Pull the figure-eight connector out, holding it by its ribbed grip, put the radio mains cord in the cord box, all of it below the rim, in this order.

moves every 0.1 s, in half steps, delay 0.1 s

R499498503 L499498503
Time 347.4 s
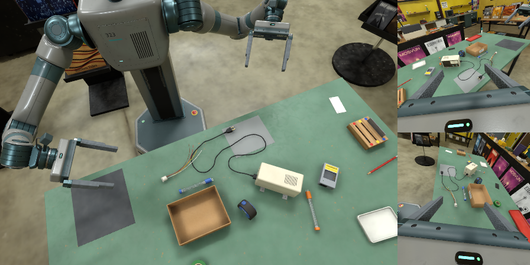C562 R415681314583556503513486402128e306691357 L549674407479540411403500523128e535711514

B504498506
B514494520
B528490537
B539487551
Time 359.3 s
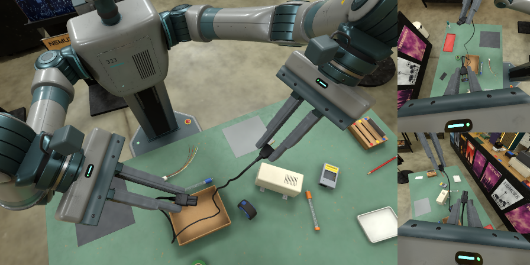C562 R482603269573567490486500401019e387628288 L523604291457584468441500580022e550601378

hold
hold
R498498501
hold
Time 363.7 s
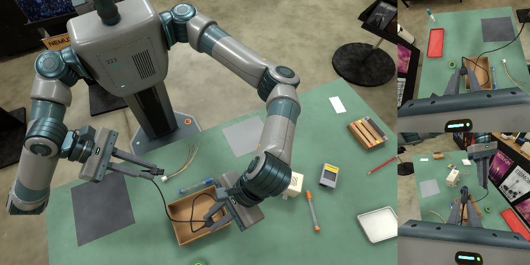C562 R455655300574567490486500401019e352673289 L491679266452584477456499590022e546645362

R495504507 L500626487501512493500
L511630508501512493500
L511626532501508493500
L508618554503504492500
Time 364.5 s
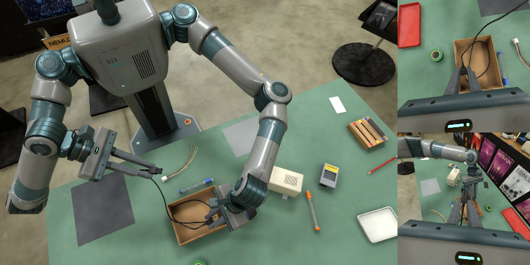C562 R454656301574567490486500401019e351673290 L491721277456588482463500593022e549667369

L491574522
L493560512
L498536505499500498500
hold
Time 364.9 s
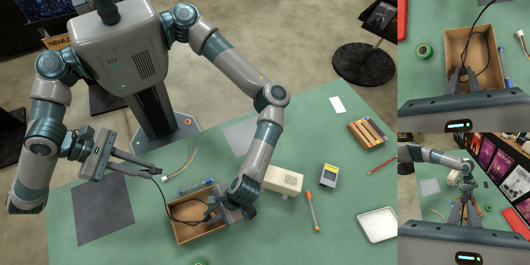C562 R454656300574567490486500401019e351673290 L490732279456588483463499593022e549673371

L499502503
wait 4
R500498504 L501498502
hold
R502498504
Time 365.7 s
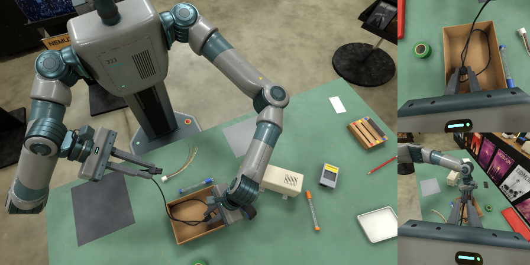C562 R454656301574567490486500401019e351673290 L490733279457588483463500593022e549673371

R502498504
hold
hold
hold
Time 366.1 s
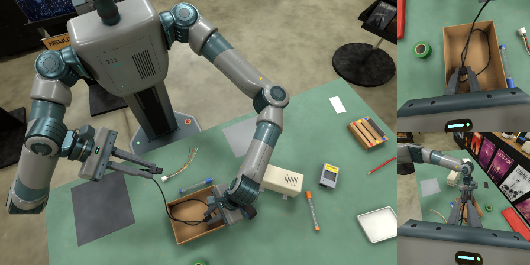C562 R454656301574567490486500401019e352673290 L490733279457588483463500593022e549673371

L502498504500500500512
L502494504
R499498503 L504480505
L507458505
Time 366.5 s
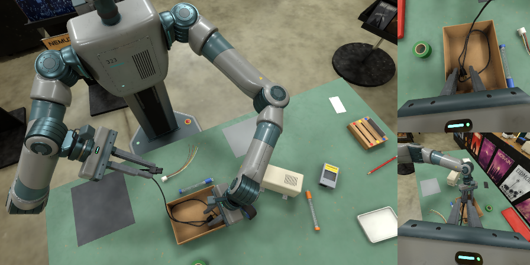C562 R454656301574567490486500401019e352673290 L490732279456588483463500593034e550673371

L515430508
R502500504 L525408510
R512510503498498501500 L542396509498498501500
R530526501499494503500 L559396507499496503500
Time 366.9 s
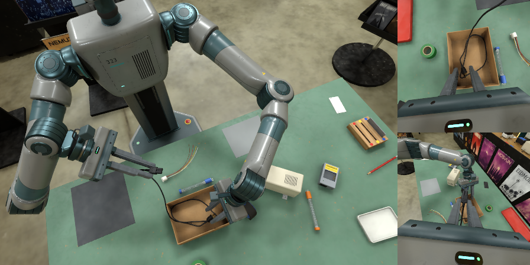C562 R455656301574567490486500401019e352674290 L494718280457588482462500593034e553666373

R553546499499490503500 L580408506497492504500
R572564498500486504500 L595422503498488505500
R585576497500484504500 L608436503496486506500e534466533
R593580495500482504500 L614446501497484508500
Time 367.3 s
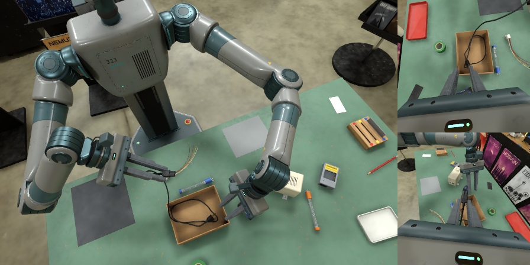C562 R466666300572569496494500400019e359680291 L510704281455587478457500590034e559659378

R594580488500482504500 L618448501496484506500
R595580481500484504500 L616452502496484506500
R594578470498488505500 L615452500496486506500
R594574461497492504500 L615452500496486506500
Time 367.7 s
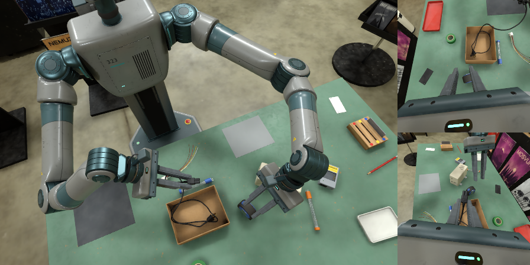C562 R480679298570571503504501400019e367685293 L528697281454585473449500586034e563655383

R594570455497492504500 L611454500496486506500
R591568449499494503500 L604458499497486504500
R583574447499494503500 L582464500497488504500
R567582446498492505500 L560472500498492501500
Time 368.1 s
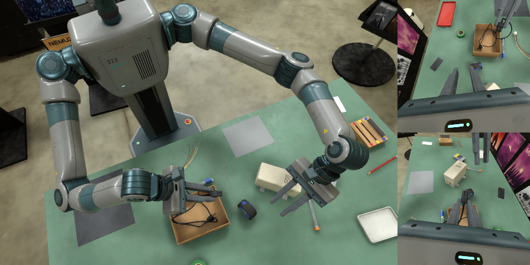C562 R499693289568573507509500400019e382688296 L549689281453582467442500581034e565650386

R530592452496482511500 L532484502500494500500
R494596461495474513500e520508508
R459592471496472515500
R439586480496474515500
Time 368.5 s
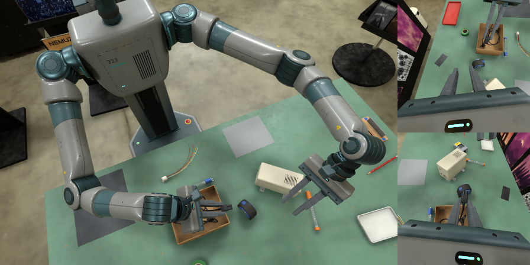C562 R501710282561578514522500403019e385690297 L553687281454582466440499580034e565649386

R433576486497482512500
R434566487497488508500
R437560488497492508500
R438558490499494507500
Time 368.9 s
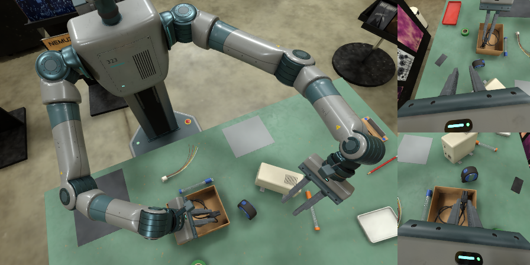C562 R490723279554582517531500405019e378693297 L553687281454582466440500580034e565649386

R446550493498494505500
R454542493
R471526496499498503500
R484510499
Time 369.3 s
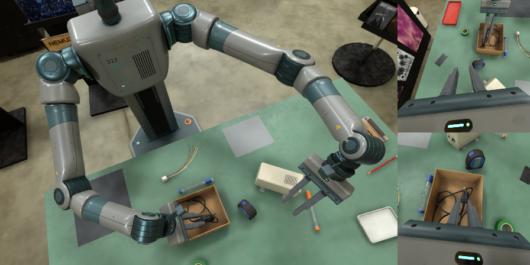C562 R483731277552583518534500406019e372696298 L553687281454582466440500580034e565649386

L498498501
hold
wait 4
R498496501 L495496503
hold
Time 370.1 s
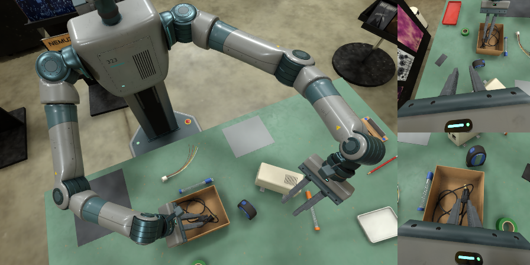C562 R482731277551584518534500406019e372696298 L553687281454582466440500580034e565649385

hold
hold
R497498499500498500515
R497496499
R493482499
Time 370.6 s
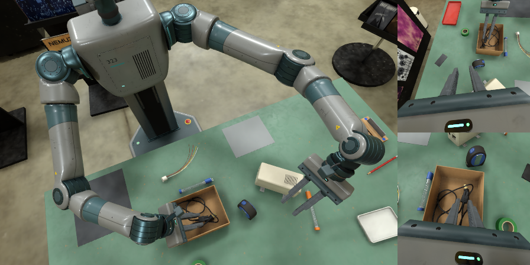C562 R482731277551584519534500406034e372695298 L553687281454582466440500580034e565649386

R488462497
R479434497
R469412500
R451402504499506498500e467468483
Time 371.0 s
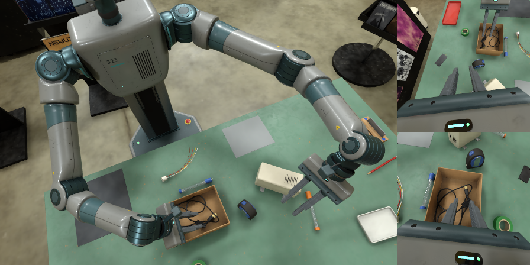C562 R480724277551584519534500406034e370691296 L553687281454582466440500580034e565649386

R434400510499514498500e447474488
R416414518501522497500
R403428525501528497500
R395442531502532499500
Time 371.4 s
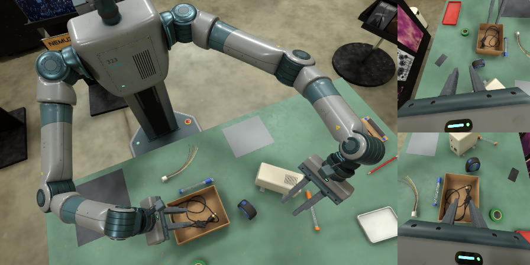C562 R469707278554583513525499403034e357688294 L553687281454582466440500580034e565649386

R392448534502532499500
R390450535501532497500
R390452535501532497500
R394454533501532497500
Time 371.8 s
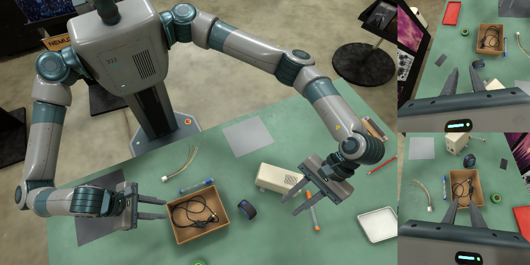C562 R450698283556583502506499400034e338686297 L553687281454582466440500580034e565649386

R402458532504530498500
R420466527504524498500
R441474520502516499500
R466486512
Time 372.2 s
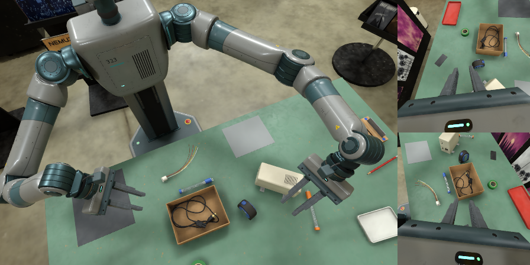C562 R434691288557582493489499401034e324683301 L553687281454582466440500580034e565649385

R486494507501504502500
hold
hold
hold
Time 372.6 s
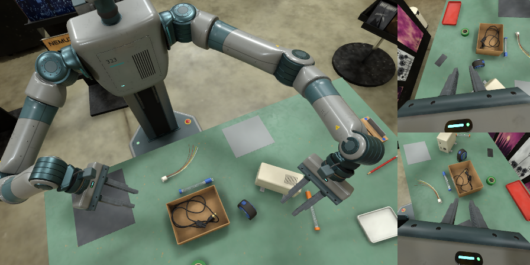C562 R431690289557582492486499401034e323682301 L553687280454582466440500580034e565649385

hold
hold
hold
hold
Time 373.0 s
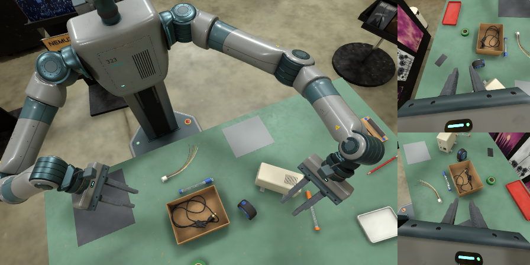C562 R431690289557582492486500401034e323682301 L553687281454582466440500580034e565649385

hold
hold
hold
hold
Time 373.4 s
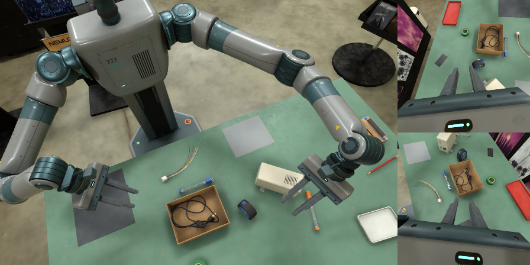C562 R431690289557582492486500401034e323682301 L553687280454582466440500580034e565649385

done
